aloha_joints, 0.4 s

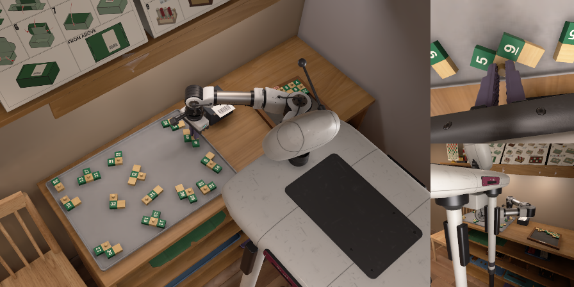R joints 64 94 -87 116 -85 92 -43, 676 -46 56, 0 0 -100, 100 8 0, 10. Torso joints 562. Base. Camera -222 616 1593, 44 -37 -82, -62 -78 3
[1.123, 1.634, -1.511, 2.027, -1.484, 1.597, -0.742, 0.10, 0.562, 0.000, 0.000, 0.000]

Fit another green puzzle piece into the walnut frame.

[1.172, 1.697, -1.411, 2.007, -1.386, 1.660, -0.573, 0.00, 0.562, 0.000, 0.000, 0.000]
